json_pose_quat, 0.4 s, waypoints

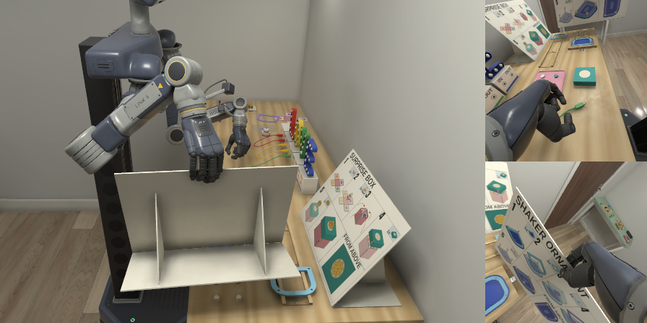R 266 -568 1221, -5 9 -99, 46 -88 -11, 0, tips 18 46 122, 20 59 125, 5 54 125, -11 48 119, -28 54 110. L 343 74 928, -39 -19 -90, -43 90 0, 10, tips 18 -29 106, 18 -64 108, 6 -43 74, -10 -40 66, -22 -39 60. Base. Camera 283 -1326 1667, 7 88 -47, 100 -6 4
{"right": {"position": [0.266, -0.568, 1.221], "rotation": [0.052, -0.970, -0.238, 0.014], "gripper": 0.000, "thumb": [0.018, 0.046, 0.122], "index": [0.020, 0.059, 0.125], "middle": [0.005, 0.054, 0.125], "ring": [-0.011, 0.048, 0.119], "little": [-0.028, 0.054, 0.110]}, "left": {"position": [0.343, 0.074, 0.928], "rotation": [0.217, 0.213, -0.951, 0.049], "gripper": 0.010, "thumb": [0.018, -0.029, 0.106], "index": [0.018, -0.064, 0.108], "middle": [0.006, -0.043, 0.074], "ring": [-0.010, -0.040, 0.066], "little": [-0.022, -0.039, 0.060]}, "base": [0.000, 0.000, 0.000]}

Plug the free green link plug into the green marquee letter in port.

{"right": {"position": [0.266, -0.568, 1.222], "thumb": [0.011, 0.076, 0.104], "index": [0.019, 0.033, 0.112], "middle": [0.005, 0.044, 0.119], "ring": [-0.011, 0.044, 0.118], "little": [-0.027, 0.053, 0.110]}, "left": {"position": [0.324, 0.038, 0.867], "rotation": [0.214, 0.244, -0.944, 0.056]}}
